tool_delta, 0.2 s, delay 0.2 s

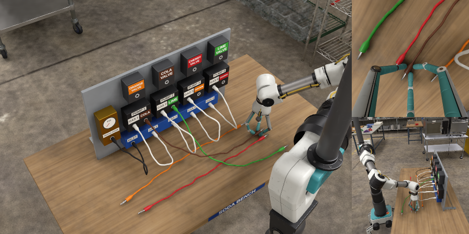R 358 1479 1299, 0 100 0, -66 0 75, 20, tips 0 -18 199, 13 8 198, -13 8 198. Base. Camera 1492, -1 73 69, 100 1 0

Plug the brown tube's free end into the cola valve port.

R500500501500500500510t500498501i505502501m493502502 B500500500
